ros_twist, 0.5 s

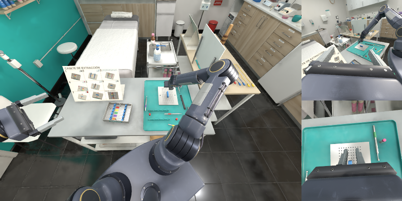R 504 -519 72, 47 -28 -84, -51 -86 0, 24. L 413 174 436, 25 -96 -16, -94 -20 -27, 110. Base. Head -32 55. Camera 34 -38 787, 49 -30 -82, -52 -85 0

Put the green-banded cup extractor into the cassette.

right_twist: {linear: {x: -0.012, y: -0.195, z: -0.008}, angular: {x: -0.15, y: -0.27, z: 0.04}}
right_gripper: {position: 0.024}
left_twist: {linear: {x: 0.000, y: -0.001, z: 0.000}, angular: {x: 0.00, y: 0.00, z: 0.00}}
left_gripper: {position: 0.110}
cmd_vel: {linear: {x: 0.000, y: 0.000}, angular: {z: 0.000}}
head: {pan: 0.00, tilt: 0.00}
